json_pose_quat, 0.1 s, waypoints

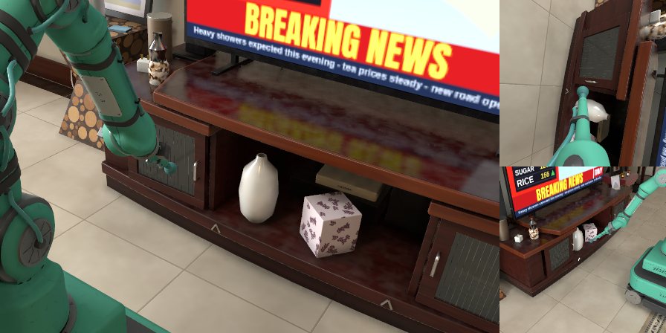R 629 154 242, 69 23 -69, 62 30 72, 40. Camera -244 -567 925, 75 42 -51, 52 -85 6
{"arm": {"position": [0.629, 0.154, 0.242], "rotation": [0.243, 0.505, 0.767, 0.311], "gripper": 0.040}}

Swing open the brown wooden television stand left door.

{"arm": {"position": [0.640, 0.157, 0.241], "rotation": [0.259, 0.517, 0.740, 0.342]}}
